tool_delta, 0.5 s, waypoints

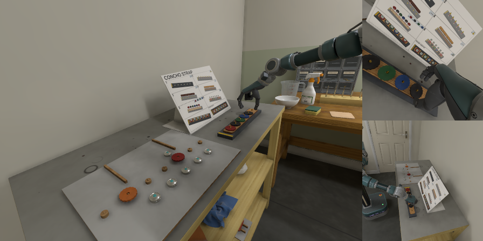R 327 288 833, -1 100 0, -76 0 65, 56, tips 15 11 124, 24 82 125, 6 82 125, -10 40 65, -22 40 58. Base. Camera 352, -3 37 93, 100 9 0

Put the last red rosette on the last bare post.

R687519483500501463499t500500500i500500500m500500500r500500501l501499502
